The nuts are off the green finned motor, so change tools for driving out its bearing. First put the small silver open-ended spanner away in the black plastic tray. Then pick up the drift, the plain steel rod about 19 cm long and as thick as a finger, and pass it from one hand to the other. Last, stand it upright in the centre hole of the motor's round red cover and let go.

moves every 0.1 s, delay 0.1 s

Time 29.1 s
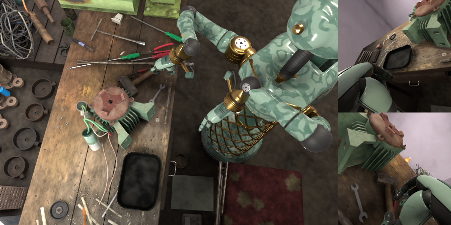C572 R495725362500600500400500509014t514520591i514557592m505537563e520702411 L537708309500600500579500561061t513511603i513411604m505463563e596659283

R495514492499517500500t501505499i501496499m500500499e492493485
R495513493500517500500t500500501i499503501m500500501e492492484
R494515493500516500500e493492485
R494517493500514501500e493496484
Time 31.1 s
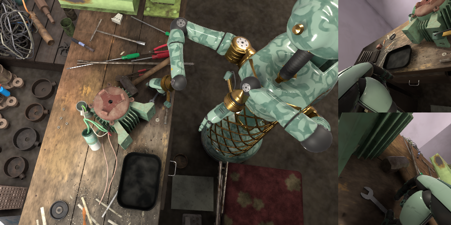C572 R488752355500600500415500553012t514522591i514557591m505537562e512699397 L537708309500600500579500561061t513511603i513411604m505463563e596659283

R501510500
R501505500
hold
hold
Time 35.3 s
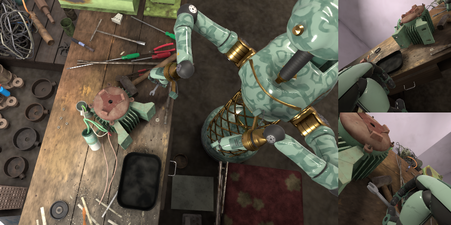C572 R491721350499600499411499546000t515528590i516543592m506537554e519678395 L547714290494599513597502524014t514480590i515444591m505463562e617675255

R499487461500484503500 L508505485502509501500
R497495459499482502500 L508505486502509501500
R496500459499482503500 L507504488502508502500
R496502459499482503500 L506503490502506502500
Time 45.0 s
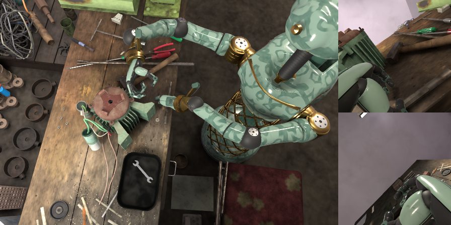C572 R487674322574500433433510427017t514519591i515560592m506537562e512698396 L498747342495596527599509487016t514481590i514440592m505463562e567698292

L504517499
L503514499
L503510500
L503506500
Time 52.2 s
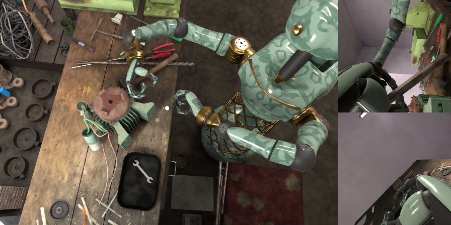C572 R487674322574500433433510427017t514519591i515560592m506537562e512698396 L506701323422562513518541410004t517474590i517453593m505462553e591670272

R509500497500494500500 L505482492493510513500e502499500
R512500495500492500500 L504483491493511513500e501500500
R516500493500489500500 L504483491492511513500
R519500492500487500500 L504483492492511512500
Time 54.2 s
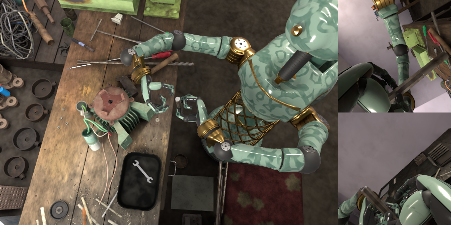C572 R504675314594496467468518407017t514519591i515560592m506537562e509697383 L507682315411529534469513406004t517474590i517453593m505462553e592669271

R516500494503500497500
R513500496
R509500498
hold
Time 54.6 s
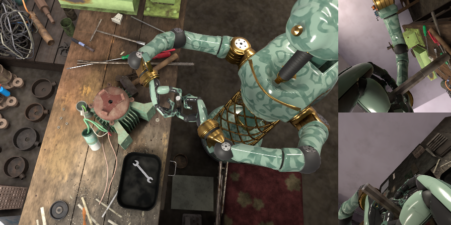C572 R510676312594493467469526408017t514519591i515560592m506537562e510698385 L507682315410529534469513406004t516474591i517453593m505462553e592669271

hold
Rt500504500i500495500
Rt500505500
Ri500494500
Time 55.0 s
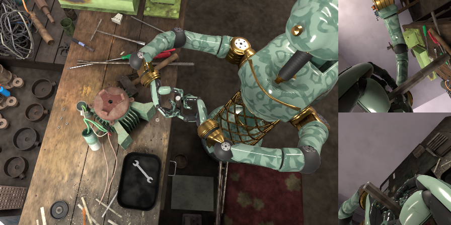C572 R510676311594493467469526408014t514520591i514557592m506537562e510698386 L507682315411529534469513406004t516474591i517453593m505462553e592669271

R503499500i500494500
Rt500502500i500494500
Ri501494500
Rt500497500i501494500
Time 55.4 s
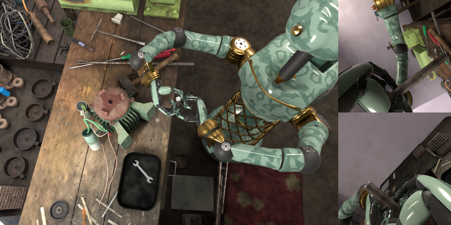C572 R510676311594493467469526408007t514524591i515550592m506537562e510698386 L507682315410529534469513406004t516474591i517453593m505462553e592669271

Ri501494499
Rt501504498i501496497
Rt502515494i502491493m500500498
Rt503522489i503486489m500500497
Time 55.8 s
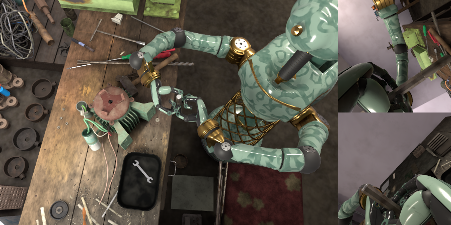C572 R510676311594493467469526408006t514523591i516546591m506537562e510698386 L507682315410529534469513406004t516474591i517453593m505462553e592669271

Rt503521489i504484488
Rt503521489i503483488m500500497
Rm500500497
Ri504482488
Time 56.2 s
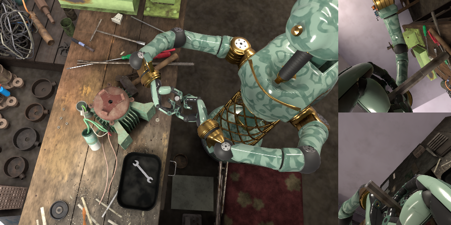C572 R510676311594493467469526408002t514527590i516546591m506537558e510698386 L507682315411529534469513406004t516474591i517453593m505462553e592669271

Ri504482487m500500497
hold
Lt500493497i500507496
Rm500500498 Lt500498499i500502499
Lt500501500i500499500
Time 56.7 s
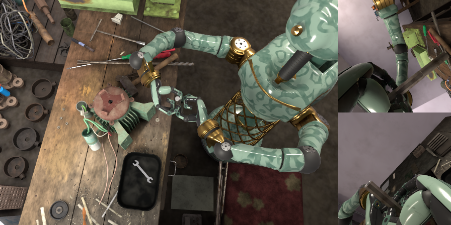C572 R510676311594493467469526408002t514527590i516546591m506537555e510698386 L507682315411529534469513406004t516474591i516453593m505462553e592669271

Lt500502500i501498500
Lt500503500i501497500
Lt499505501i500496500
Lt498509500i499489499m500501504
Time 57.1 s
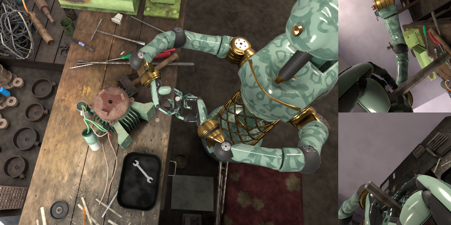C572 R510676311594493467469526408002t514527590i516546591m506537553e510698386 L507682315410529534469513406008t516477591i517450593m505462553e592669271

Li498490499m500502506
Lt498502499i498493499m500502506
Rm500501499 Lt499498499m500500505
Lm500500504
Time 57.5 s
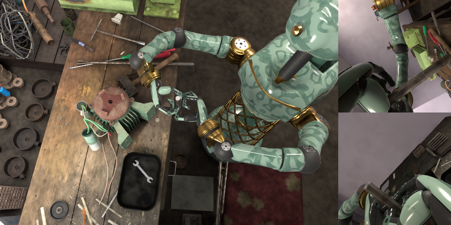C572 R510676311594493467469526408002t514527590i516546591m506537553e510698386 L507682315411529534469513406019t514484591i515440592m505464559e592669271

hold
Lt500499500m500500502
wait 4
L502500501
L501500501
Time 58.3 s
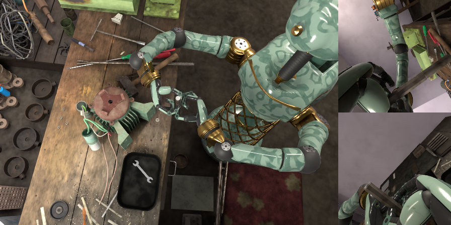C572 R510676311594493467469526408003t514527590i516546591m506538553e510698386 L507682315411529533469513406017t514481590i514440592m505464562e592669271

hold
hold
hold
R502500500
R500500501
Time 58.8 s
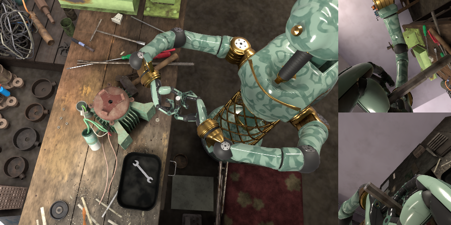C572 R510676311594493467469526408003t513527590i516546591m506538553e510698386 L507682315411529534469513406017t514481590i514440592m505464562e592669271

R498499502500501500500
R496499502500502500500
R492499504500503501500
R489499505500505501500
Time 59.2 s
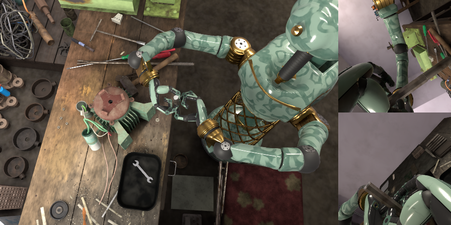C572 R508676312594493465468526409003t514527590i516546591m506538553e510698386 L507682315411529533469513406017t514481590i514440592m505464562e592669271

R486500506500508501500
R483500507500510501500 L503500500
R481499507500513501500
R480499507500515502500
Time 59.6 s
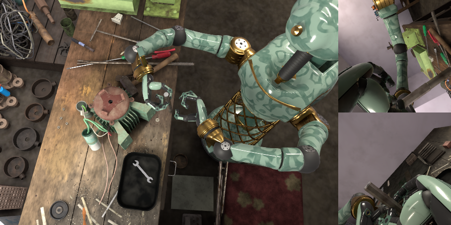C572 R501676314589494455458525413003t513527590i516546591m506538553e510697388 L507682315411530534469513406017t514481590i514440592m505464562e592669271

R479499508500516502500 L501499500500499501500
R479499508499517502500 L500498500499498501500
R479499507499518502500 L498497501497497501500
R479499507500518502500 L496495502496495501500
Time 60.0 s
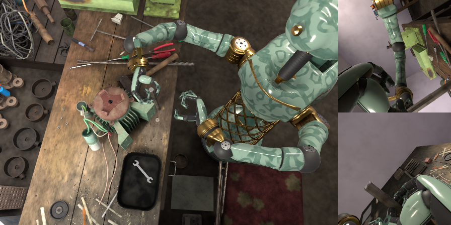C572 R490676317576496435438523425003t513527590i516546591m506538553e512697394 L507682315410529532470512405017t514481590i514440592m505464562e592669271

R479499507500518502500 L494494503496494501500
R479499507500518502500 L493493502495493501500
R479499507499518502500 L492492502494492501500
R479499507499518502500 L492492502494492501500
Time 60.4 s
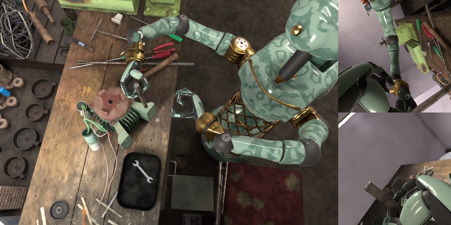C572 R479676320555497417419521445003t513527590i516546591m506538553e514697400 L503679316407530522478505403017t514481590i514440592m505464562e592666276

R479499507500518502500t505520488 L492492503494493501500
R479499506500518502500e500502501 L492492503494493501500
R479499506500518502500 L492492502494492501500
R479499506500517502500 L492493502495492501500
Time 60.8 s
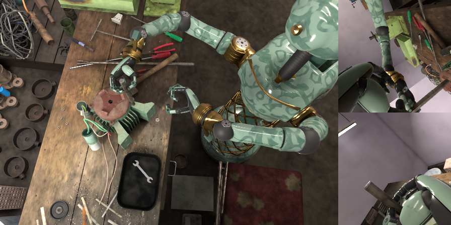C572 R467676323531498405407518469003t514527590i516546591m506538553e515698403 L498676317405530509489495401017t514481590i514440592m505464562e591663283

R480499506499516502500 L493493502495493501500
R482500505499514502500 L495494501496495501500
R484501504500512501500 L498497501497497501500
R486502503500509501500 L500499500498498501500
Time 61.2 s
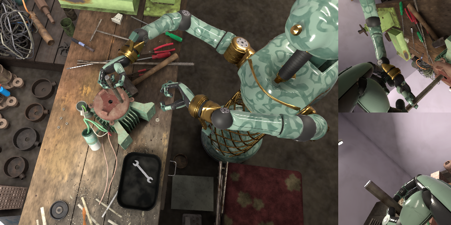C572 R456676325508497400401515492003t515527590i516547591m506538553e516697404 L494673317405530497499488401017t514481590i514440592m505464562e589661291

R489502503500507501500 L501499500
R491503503500505500500
R495502502500503500500
R497503501
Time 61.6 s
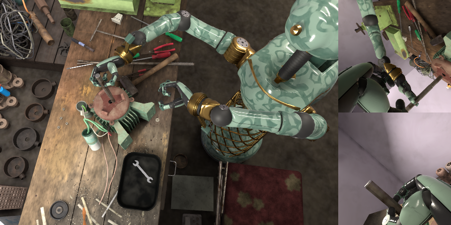C572 R449677327497497400401514503003t515527590i516547591m506538553e515696402 L493672317404529494501486401017t514481590i514440592m505464562e588661292

R499502500
R501500500
hold
hold
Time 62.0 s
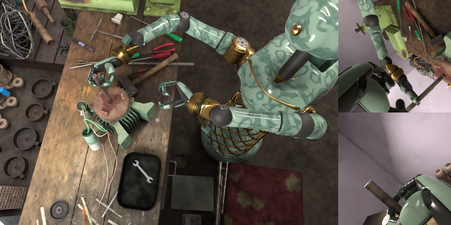C572 R447679327496497400401514504003t515527590i516547591m506538553e515696401 L493672317404529495501486401017t514481590i514440592m505464562e588661292

R504499499501500502500
R504500499502500503500
R504502499502500503500
R504503499502500503500
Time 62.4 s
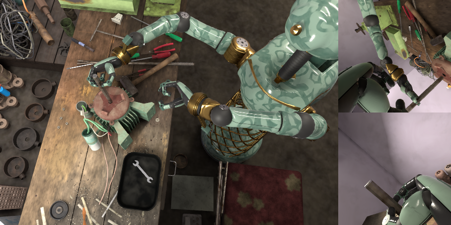C572 R447679327496498400401512504003t515527590i516547591m506538553e515696401 L493672317404529495501486401017t514481590i514440592m505464562e588661292

R504503499
R504502500501500501500
R504501500
hold
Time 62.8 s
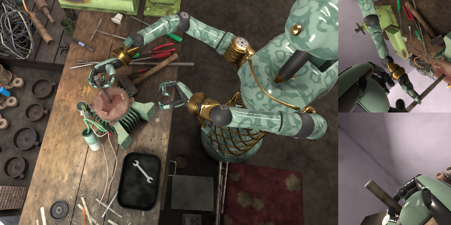C572 R447681327496500400400509504003t515527590i516547591m506538553e515697402 L493672317404529495501486401017t514481590i514440592m505464562e588661292

hold
hold
hold
hold
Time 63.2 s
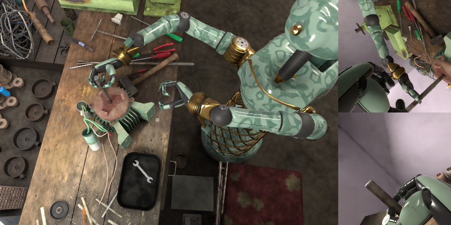C572 R448681327496500400400509504003t515527590i516547591m506538553e515697402 L493672317404529495501486401017t514481590i514440592m505464562e588661292

R504498499
R504497499
hold
R504499499
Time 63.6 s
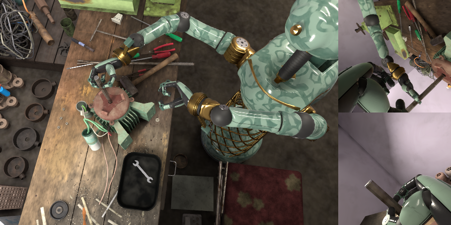C572 R448681327496500400400509504003t515527590i516547591m506538553e515697402 L493672317404529495501486401017t514481590i514440592m505464562e588661292

R504499499
hold
R504500499
R503501500
R503502500
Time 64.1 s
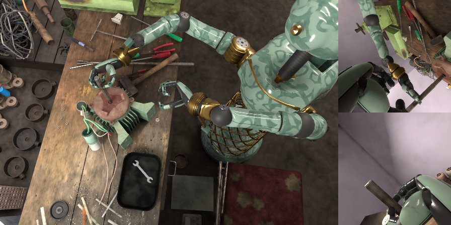C572 R448681327496500400400509504003t515527590i516547591m506538553e515697402 L493672317404529495501486401017t514481590i514440592m505464562e588661292

R503502500
R504503499
R504503499
R504503499
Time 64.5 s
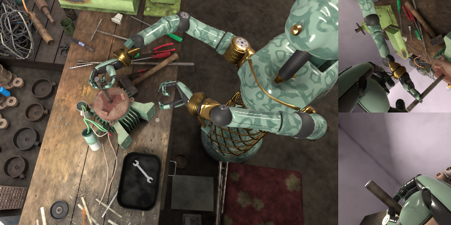C572 R448683327496500400400509504003t515527590i516547591m506538553e515697402 L493672317404529495501486401017t514481590i514440592m505464562e588661292

R504503500
R503502500
R503501499
R504500499
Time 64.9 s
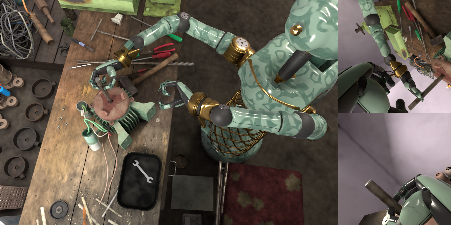C572 R448684327496500400400509504003t515527590i516546591m506538553e515698403 L493672317404529495501486401017t514481590i514440592m505464562e588661292

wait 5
R503500499
hold
hold
Rt502511495i502490494
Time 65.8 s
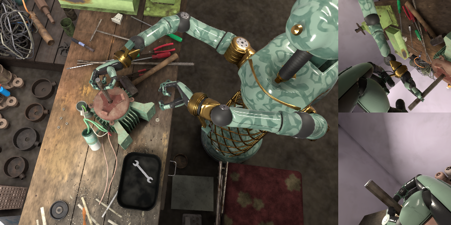C572 R448684327496500400400509504003t515527590i516547591m506538553e515698403 L493672317404529495501486401017t514481590i514440592m505464562e588661292

Rt499500500i500499500
R502500500t500499500i500501500
Rt500497500i500502500
Rt500496499i500503499
R503500499t499493500i499509499m500499502
Rt499494500i499509499m500499506
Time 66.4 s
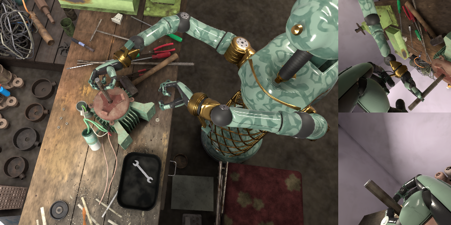C572 R447684327496500400400509504007t515524590i515550592m506538553e515698402 L493672317404529495501486401017t514481590i514440592m505464562e588661292

Rt499499500i499506500m500498506
Rt500502500m500499506
Rm499500505
hold
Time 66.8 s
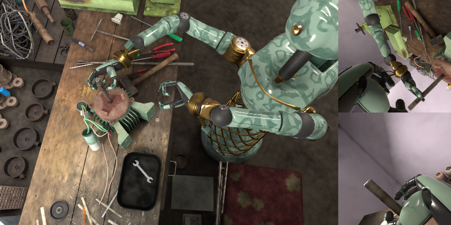C572 R447684327496500400400509504014t514520590i514558591m506536559e515698403 L493672317404529495501486401017t514481590i514440592m505464562e588661292

hold
Rt499491501i499509500
Rt499491500
hold
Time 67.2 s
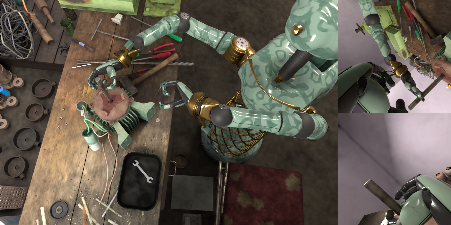C572 R447684327496500400400509504015t514520591i514559592m505536562e515698403 L493672317404529495501486401017t514481590i514440592m505464562e588661292

R504499500
hold
hold
hold
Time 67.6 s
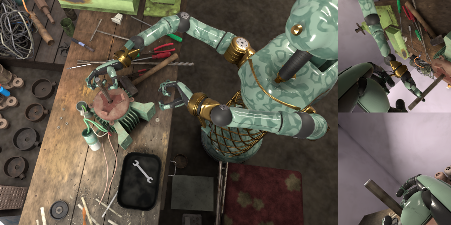C572 R448684327496500400400509504027t514512590i513567591m505536562e515698403 L493672317404529495501486401017t514481590i514440592m505464562e588661292

R503499501
R503500503
R504500506
R504499511 L503500500
R505497515
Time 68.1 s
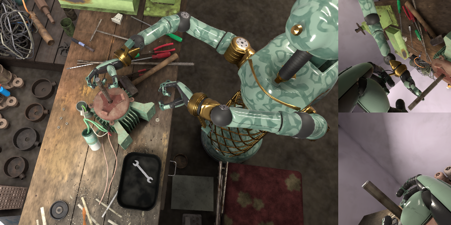C572 R448685329496500400400509504027t514512590i513567591m505536562e516699404 L493672317404529495501486401017t514481590i514440592m505464562e588661292

R507496520
R510493525
R513490530
R515487533
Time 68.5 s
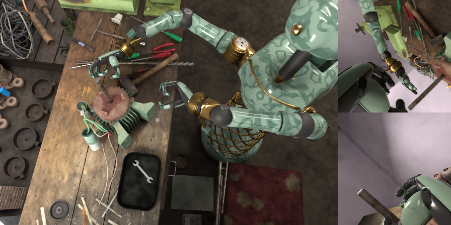C572 R449683338496500400400509504027t514512590i513567591m505536562e519700409 L493672317404529495501486401017t514481590i514440592m505464562e588661292

R515487532
R514488529
R512490522
R508494514
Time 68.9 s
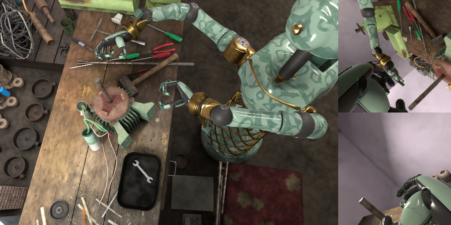C572 R455678353496500400400509504027t514512590i513567591m505536562e525702417 L493672317404529495501486401017t514481590i514440592m505464562e588661292

R505497507
R503498502
hold
hold
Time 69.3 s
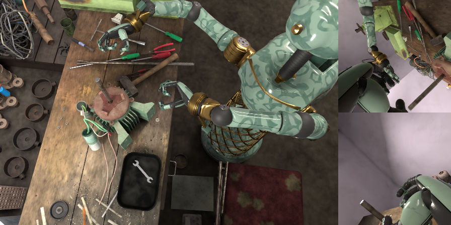C572 R456676357496500400400509504027t514512590i513567591m505536562e526703419 L493672317404529495501486401017t514481590i514440592m505464562e588661292

hold
hold
hold
R502499500
